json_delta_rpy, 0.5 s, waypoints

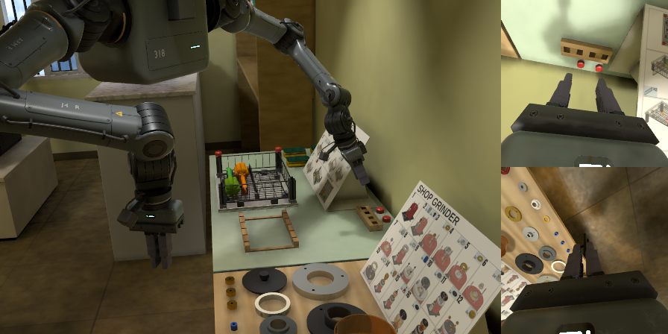R 250 -313 251, 0 0 -100, -94 -34 1, 12. L 387 502 159, 32 23 -92, -59 81 0, 46. Base. Camera 853 -933 742, -50 80 -34, 86 51 -4

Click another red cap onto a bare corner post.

{"right": {"position": {"x": 0.0, "y": 0.1, "z": 0.0}}, "left": {"position": {"x": 76.0, "y": 43.6, "z": -95.3}, "rotation": {"roll": 0.5, "pitch": -0.7, "yaw": 0.1}}}
